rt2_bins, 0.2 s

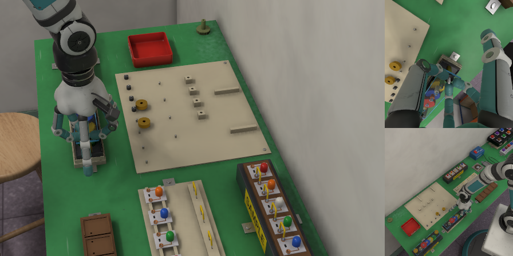R 384 -33 63, 0 0 -100, -74 67 0, 14, tips 0 -14 133, 94 -31 143, 9 13 133, -9 13 133, -94 -31 143. Base. Camera 64 -922 904, 41 63 -66, 85 -53 1

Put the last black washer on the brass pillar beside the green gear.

0 128 128 132 128 128 127 226 128 126 128 131 127 126 130 129 128 127 129 128 125 127 126 128 128 128
